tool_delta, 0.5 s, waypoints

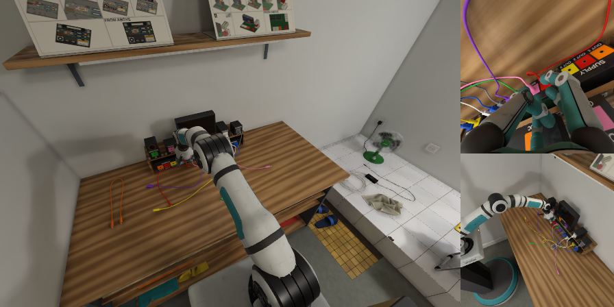R -271 772 770, -14 95 28, -43 -31 85, 35, tips 0 28 100, 21 -7 147, 14 19 147, -14 19 147, -20 -7 147. Base. Camera 866, 0 68 73, 100 0 0

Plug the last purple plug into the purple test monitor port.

R596478480506517446501t500500500i500500500m500500500r500501499l499500499 B500500500
